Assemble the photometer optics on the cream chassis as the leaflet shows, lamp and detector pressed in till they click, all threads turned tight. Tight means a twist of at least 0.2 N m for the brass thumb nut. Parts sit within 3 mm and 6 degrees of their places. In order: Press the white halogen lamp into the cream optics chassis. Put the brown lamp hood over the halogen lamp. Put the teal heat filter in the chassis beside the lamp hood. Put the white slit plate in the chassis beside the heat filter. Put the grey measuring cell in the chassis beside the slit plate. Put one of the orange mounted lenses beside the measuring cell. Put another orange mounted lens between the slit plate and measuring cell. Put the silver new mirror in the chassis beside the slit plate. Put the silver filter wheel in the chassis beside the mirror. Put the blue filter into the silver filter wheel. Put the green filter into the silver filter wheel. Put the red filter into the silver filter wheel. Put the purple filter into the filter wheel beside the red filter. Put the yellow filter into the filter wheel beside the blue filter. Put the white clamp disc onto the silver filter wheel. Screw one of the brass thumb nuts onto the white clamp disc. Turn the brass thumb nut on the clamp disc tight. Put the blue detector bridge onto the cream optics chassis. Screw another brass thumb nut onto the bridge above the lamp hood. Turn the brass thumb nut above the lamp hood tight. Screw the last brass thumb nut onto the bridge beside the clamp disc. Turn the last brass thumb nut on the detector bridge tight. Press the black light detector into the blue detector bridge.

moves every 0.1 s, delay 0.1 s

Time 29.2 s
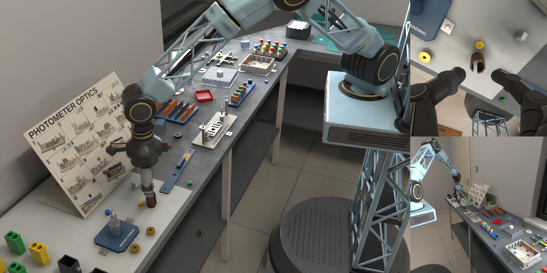C536 R453704471500600503490497599040t500467676i530624657m500531678r470624657e543566494

hold
R500500500
R500501500
R500508500500500501500
R499515499
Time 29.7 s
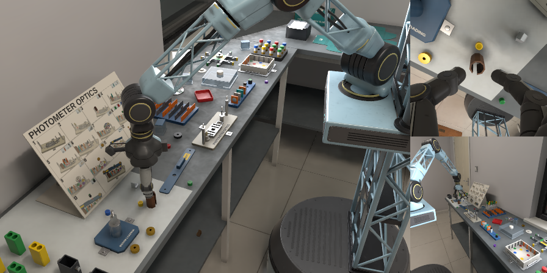C536 R452704471500600503490497599040t500467676i530624657m500531678r470624657e543567494

R499518499
R499517500
R500514501
R500510500
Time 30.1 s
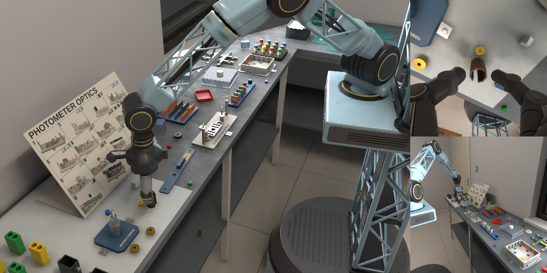C536 R452711471499600503490497599040t500467676i530624657m500531678r470624657e540570493

R500505500
hold
hold
hold
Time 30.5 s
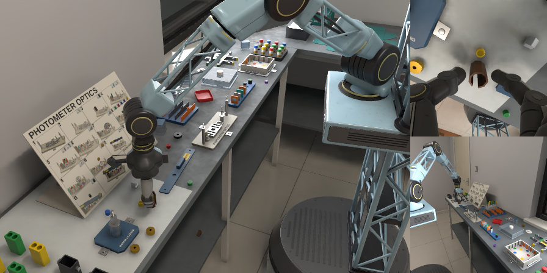C536 R452714471499600503490497599040t500467676i530624657m500531678r470624657e539572492

Rt500504500m500496500
Rt500505500m500495500
Rt500505500m500495500
Rt500505500m500495500
Rt500505500m500495500
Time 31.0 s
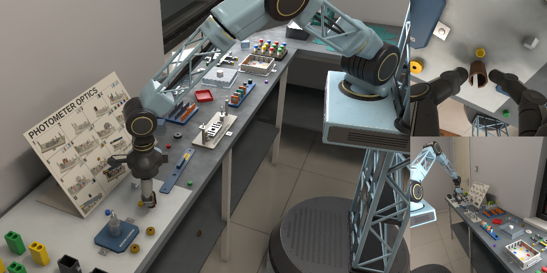C536 R452714471499600503490497599030t500472676i530624657m500526678r470624657e539572492

Rt500505500m500495500
Rt500501500m500499500
Rt500503499i500498502m500493498r500498502
Rt500507497i500494505m500488495r500494505
Rt500509496i500493506m500484494r500493506
R500497500i500492506m500486495r500492506
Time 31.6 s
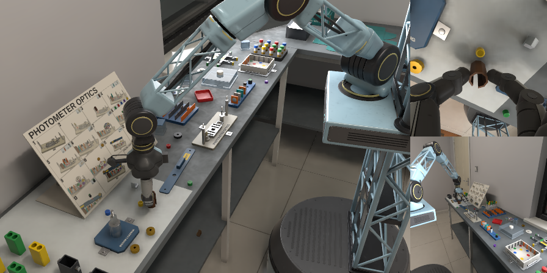C536 R452714471499600503490497599024t500475676i530623659m500522678r470623659e539572492

R500492500t500510497i500492506m500485495r500492506
R500485500i500492506r500492506
R500479500i500492505r500492505
R501470500i500492505r500492505
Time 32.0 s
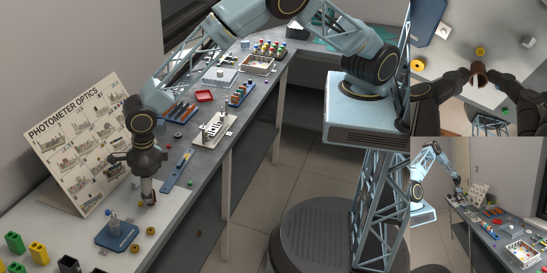C536 R452712471499600503490497599023t500475675i530614665m500522678r470614665e540570493

R501461500i500492505r500492505
R500453500i500492505r500492505
R500449501i500492504r500492504
R500450503i500493503r500493504
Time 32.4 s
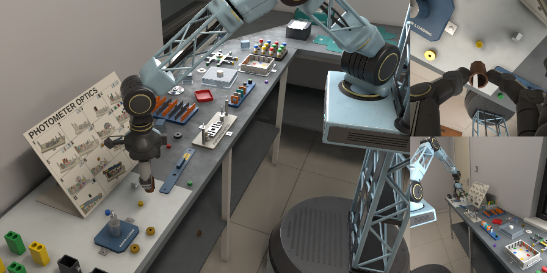C536 R452695471499600503490497599023t500476675i530603672m500522678r470603672e546562495

R500455506i500494503r500494503
R499466514
R499476524500498499500
R499485534500494499500
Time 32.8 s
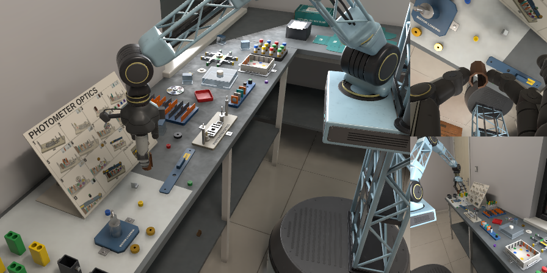C536 R452678473499600503490497599023t500476675i530596676m500522678r470596676e552554499

R500492542500489500500
R502497544500484500500
R505499545501481500500
R509500544501481500500
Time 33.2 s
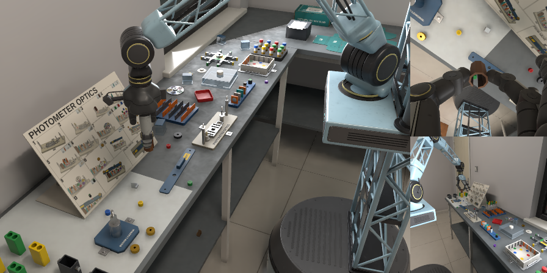C536 R452673490498600503475497597023t500476675i530595676m500522678r470595676e553549509

R512500542500480500500
R514499542500480499500
R516499541500481499500
R518500540500481500500
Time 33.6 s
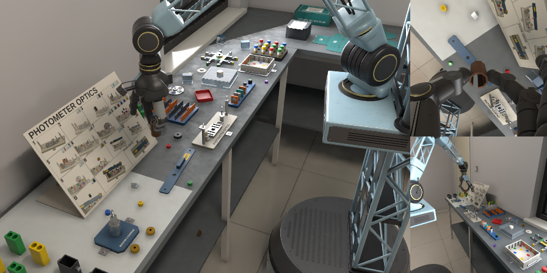C536 R457673508498600502448497585023t500476675i530595676m500522678r470595676e556543520

R519500539500480500500
R520499539501480500500
R522500538501481499500
R525500536500481499500
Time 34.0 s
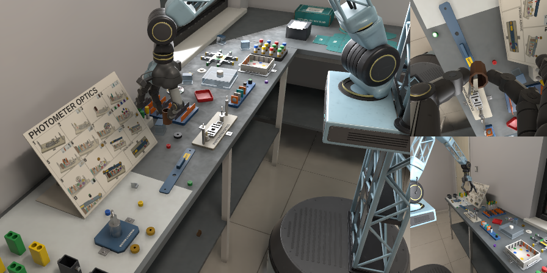C536 R464673524497600502425496566023t500476675i530595676m500522678r470595676e561537531

R527499535500480499500
R530499532500480500500
R532500528500481500500
R534500525501481499500
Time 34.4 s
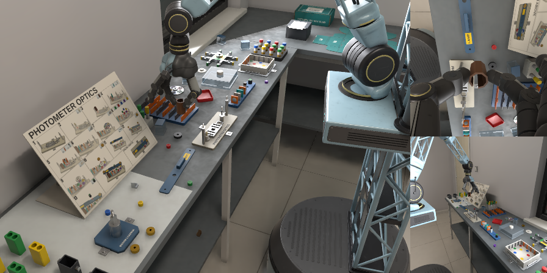C536 R476673539496600501409496542023t500476675i530595676m500522678r470595676e569532540

R534501520501482499500
R531506516500485500500
R525515513500488500500
R518527509500492499500
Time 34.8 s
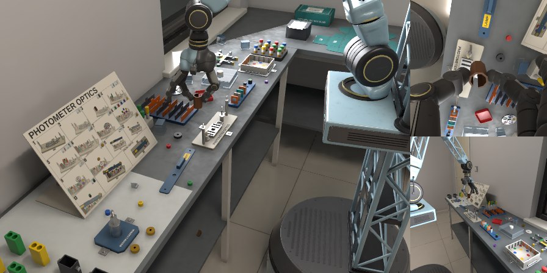C536 R488673547496600501402496520023t500476675i530595676m500522678r470595676e578527546

R511540506500496499500
R506546504
R503545502
R502539500
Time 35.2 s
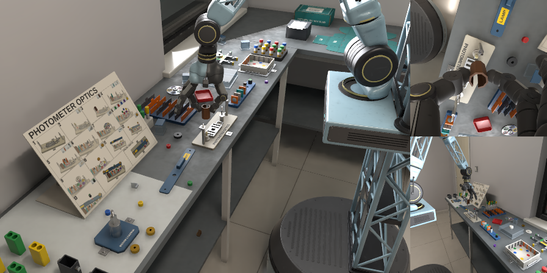C536 R495689551497600500401497509023t500476675i530595676m500522678r470595676e571530548

R501530499
R500522500
R500517500
R500511500
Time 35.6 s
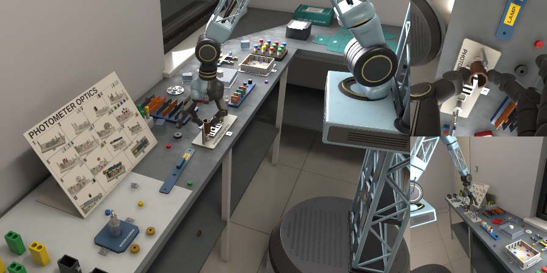C536 R495703551497600500401497510023t500476675i530595677m500522678r470595676e560536548

R500505500
hold
hold
hold
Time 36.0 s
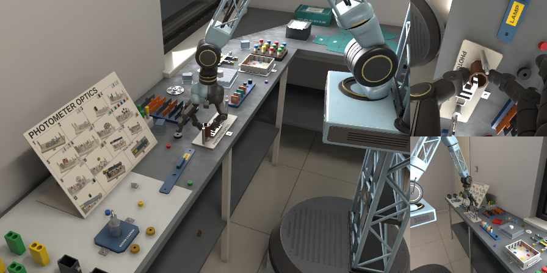C536 R495706551497600500401497510023t500476675i530595677m500522678r470595676e558538548

R500501500500499500500
R500503500
R500505500
R500505500
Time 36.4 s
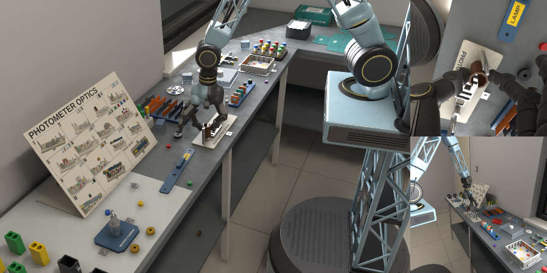C536 R495707551497600500400497509023t500476675i530595677m500522678r470595676e558538548

R500504500
R500504501
R500505501
R500505500
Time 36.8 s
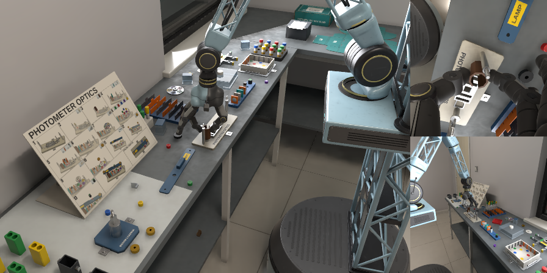C536 R495709551497600500400497509023t500476675i530595677m500522678r470595676e556539549

R500505500
R500505500
R500505500
R500505500
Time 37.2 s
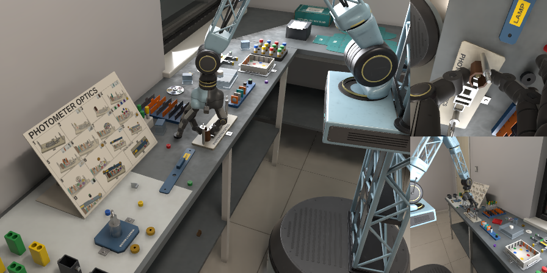C536 R495711551497600500400497509023t500476675i530595677m500522678r470595676e554540549

hold
hold
R500500500
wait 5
Rt500505499m500492498
Rt500501500m500499500
Rt500499500m500501500
hold
Rt500499500
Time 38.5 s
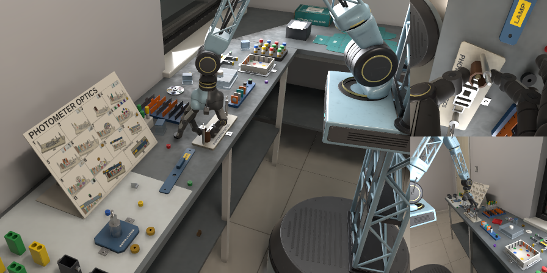C536 R495712551497600500400497509026t500474676i530595677m500524678r470595676e553541549

Rt500499500m500501500
Rt500496500m500503500
hold
Rt500498500i500505497r500505497
Rt500499500i500517491r500517491
R501498500i500520488m500501500r500519489
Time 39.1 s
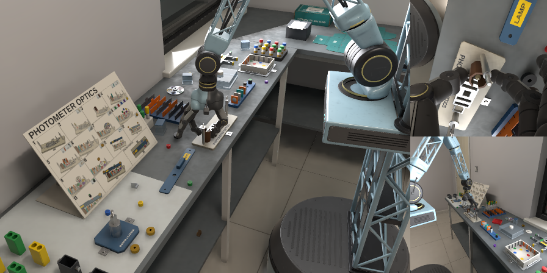C536 R495712551497600500400497509032t500471676i530597675m500527678r470597675e553541549

R501492500i500516490r500518488
R500485500t500498500i500514490m500503500r500512491
R500478501i500510492r500510492
R502474504t500498500i500507494r500507494
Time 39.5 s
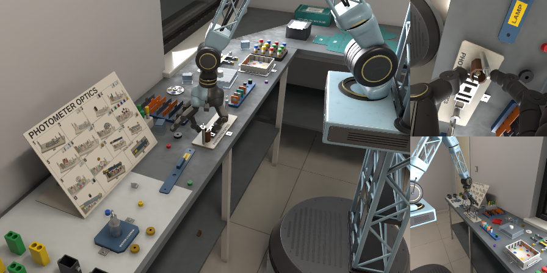C536 R495709551496600500400497509034t500470676i530617663m500528678r470617663e556539549

R504472510
R508473518i500502498
R512476528500502500500
R518481539500504500500i500501499
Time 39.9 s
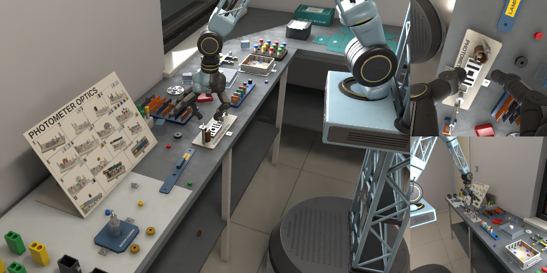C536 R497697555496600500400496509038t500469676i530624658m500530678r470624657e566533550

R522486550500506500500
R525492557500507499500
R527496560501508499500
R527499561501508500500
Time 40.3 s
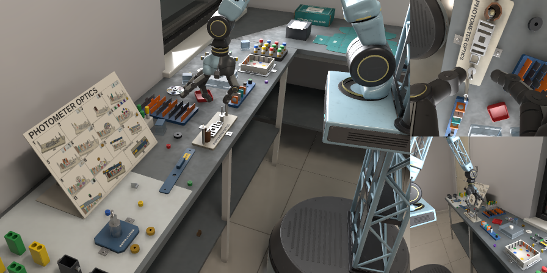C536 R506691574496600500401496516038t500469676i530624657m500530678r470624657e575529558

R528500562501508500500
R528500562500508499500
R527500561500508499500
R526501558501508500500
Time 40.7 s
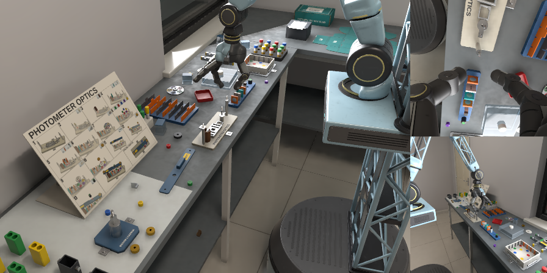C536 R519691604496600500404497529038t500468676i530624657m500530678r470624657e580528567

R524502553501507500500
R521505545501506500500
R516512537501505500500
R512519527501504499500
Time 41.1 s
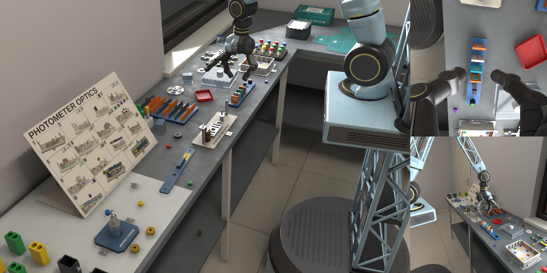C536 R528692625496600501408496539038t500468676i530624657m500530678r470624657e582529577

R508524518
R504523510501502500500
R502518504
R501512501
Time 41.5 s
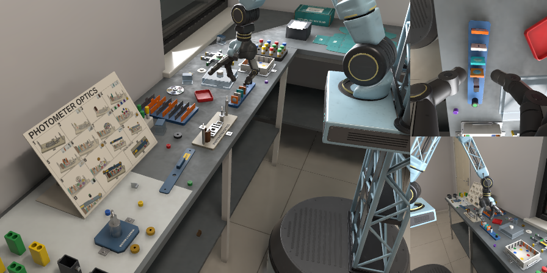C536 R531702632497600501409496542038t500468676i530624657m500530678r470624657e576534585

hold
R500502500
hold
hold
R499507498
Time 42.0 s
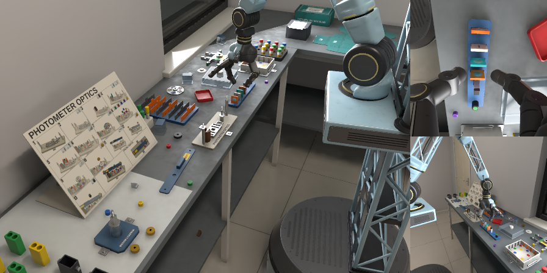C536 R532704632497600502409496542038t500468676i530624657m500530678r470624657e575536587

R498514497
R498519498499501500500
R499517499
R500514500
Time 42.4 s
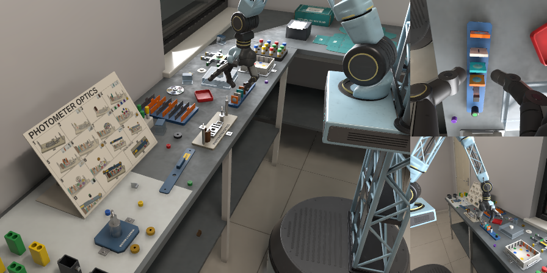C536 R531709631497600502410496542038t500468676i530624657m500530678r470624657e571538590

R500510500
R500505500
hold
hold
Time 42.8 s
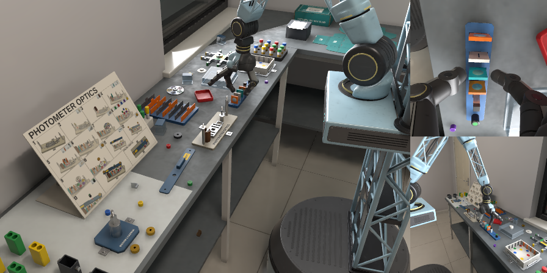C536 R531714631497600501410497543038t500468676i530624657m500530678r470624657e569541592

hold
Rt500502500m500498500
Rt500505500m500495500
Rt500505500m500495500
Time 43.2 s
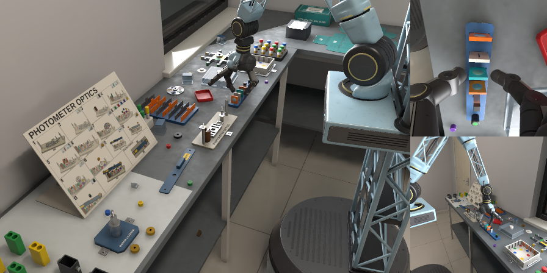C536 R531713631497600501410496543036t500469676i530624657m500529678r470624657e569541592

Rt500505500m500495500
Rt500505500m500495500
Rt500502500m500495500
Rt500504499i500499501m500494498r500499501
Rt500508497i500494505m500487495r500494505
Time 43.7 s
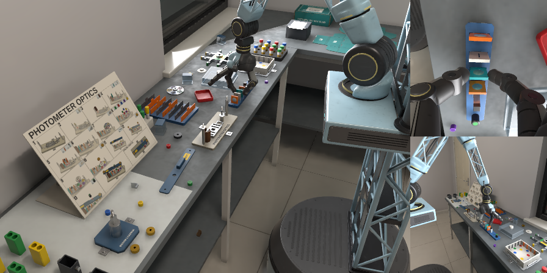C536 R531713631497600501410496543027t500474676i530624657m500524679r470624657e569541592

Rt500512496i500493506m500482493r500493506
R500496500i500492506r500492506
R500490500t500512496i500492506m500482494r500492506
R500486500i500492506r500492506
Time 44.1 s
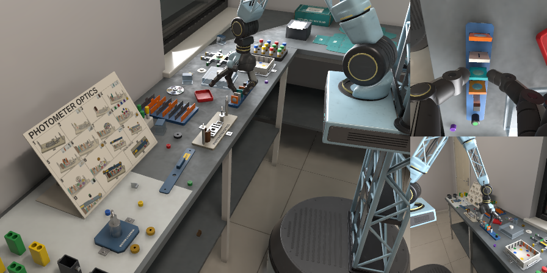C536 R531713631497600501410496543024t500475676i530619662m500523678r470619662e569541592

R500483500i500492505r500492505
R500476500i500492505r500492505
R500468499i500492505r500492505
R499465495i500492505r500492505
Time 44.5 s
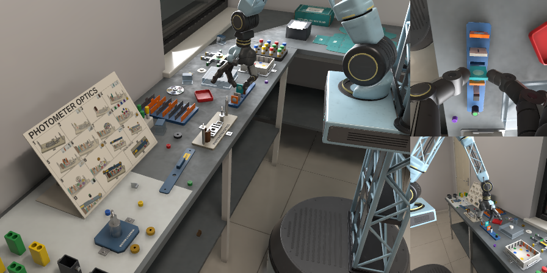C536 R531705631496600501410496543024t500475676i530608669m500523678r470608669e574536588

R496467491i500492504r500492504
R492471482i500492504r500493503
R487475473
R482481460i500496502r500496502
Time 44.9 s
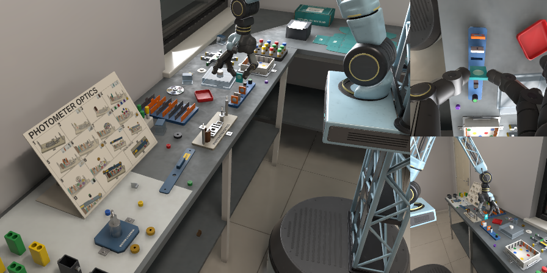C536 R529691627496600501410496543024t500475676i530598674m500523678r470598675e582530578

R478486450
R475492443
R473496440
R472500438
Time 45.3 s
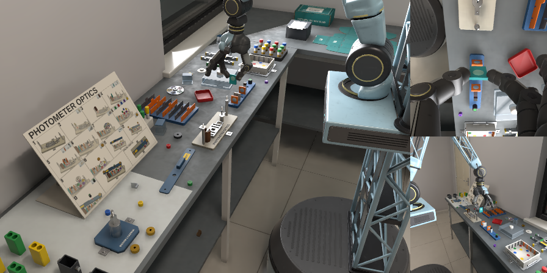C536 R522685611496600502410496543024t500475676i530595676m500523678r470595676e584526567

R472500438
R474500441
R476500445
R479502452499499501500
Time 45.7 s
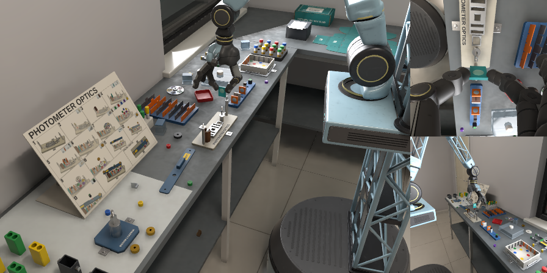C536 R509685582497600502410496543024t500475676i530595676m500523678r470594677e581526557

R482506460
R486513468
R489521474
R491529481
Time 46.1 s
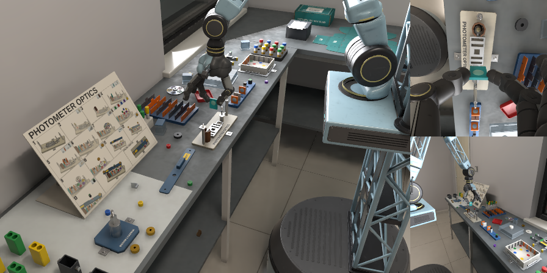C536 R501688564496600502409496542024t500475676i530595676m500523678r470594677e575528551

R494534487
R496532493
R499526497
R500519499
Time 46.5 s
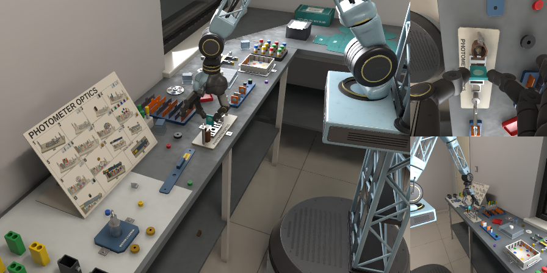C536 R498701558497600501409496542024t500475676i530595676m500523678r470594677e563535549

R500514500
R500508500
hold
hold
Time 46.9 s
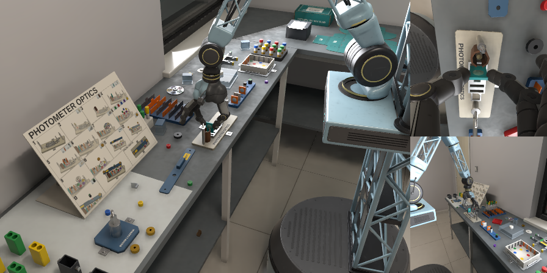C536 R498707557496600501409496542024t500475676i530595676m500523678r470594677e558538550

hold
R499501500
R499503501
R499504501499501500500
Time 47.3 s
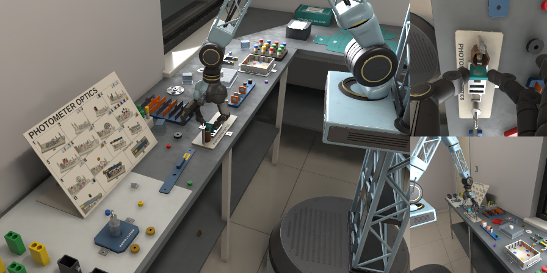C536 R498708557496600501409496542024t500475676i530595676m500523678r470594677e558538550

R499504500
R500504500
R500504500
R500504500
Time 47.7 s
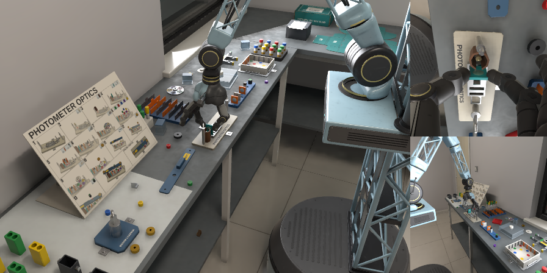C536 R498709557496600500410496543024t500475676i530595676m500523678r470594677e556539551

R500505500
R500505500
R500505500
R500503500
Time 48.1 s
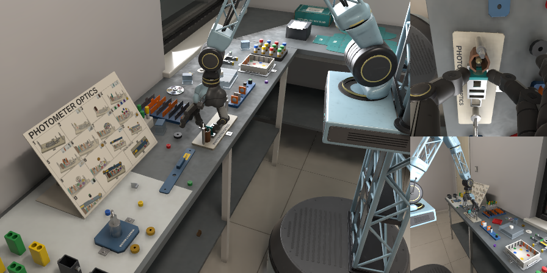C536 R498711557496600500410496543024t500475676i530595676m500523678r470594677e555540551

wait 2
Rt500509497m500487496
Rt500503499m500495499
Rt500499500m500501500
hold
Rt500499500
Rt500499500m500501500
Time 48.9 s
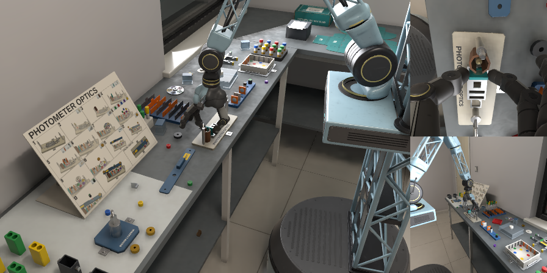C536 R498712557496600500410496543028t500473676i530595676m500524678r470594677e554540551

Rt500497500m500503500
Rt500496500
Rt500497500
Rt500499500i500514492r500515492
R501499500i500520489r500517491
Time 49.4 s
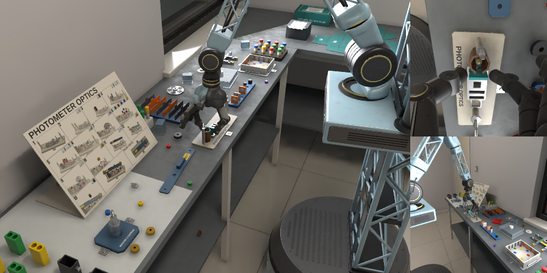C536 R498712557496600500410496543034t500470676i530595676m500527678r470595676e554541551

R501494500i500522486r500520488
R500488500t500499500i500516488m500502500r500516489
R500481500i500511492r500513490
R501476502i500507495
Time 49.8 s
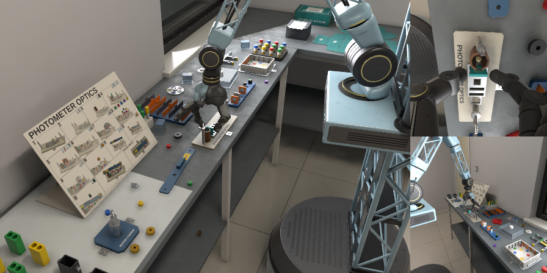C536 R498709557496600500410496543035t500470676i530619661m500528678r470618663e556539551

R503472507t500499500r500505496
R506472513i500501499
R510474523
R515478534i500502498
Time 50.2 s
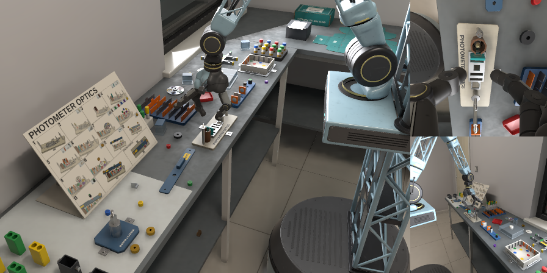C536 R499699560496600500410496543037t500469676i530623658m500529678r470624657e566533551

R520484545
R524490554
R526495559501499499500
R528497561
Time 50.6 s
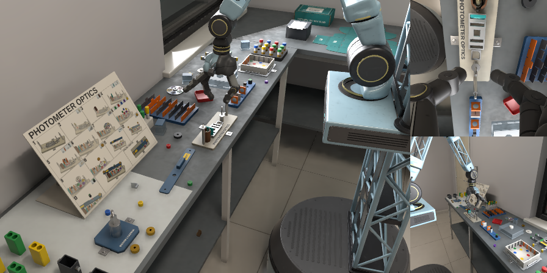C536 R508691581496600500410496543037t500469676i530623659m500529678r470625657e575529559

R528499561
R527500560
R524502555
R522504549
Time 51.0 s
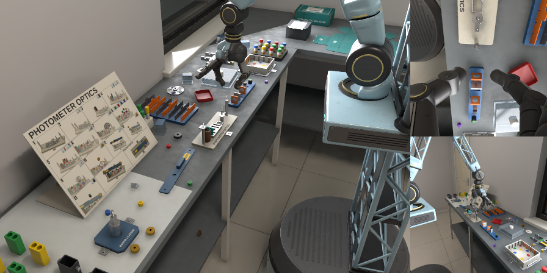C536 R520691606496600500409496542037t500469676i530623659m500529678r470625657e581528569

R518510540
R514516531
R509521521502500499500
R505523513
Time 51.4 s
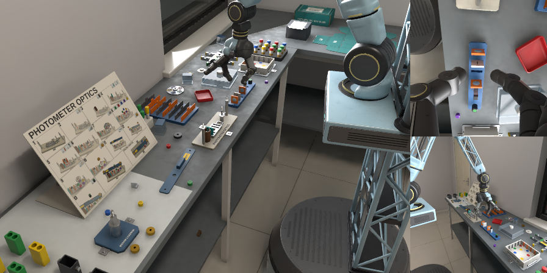C536 R526695621496600500409497542037t500469676i530623659m500529678r470625657e580531579

R503521506501500500500
R501516502
R501508500
hold
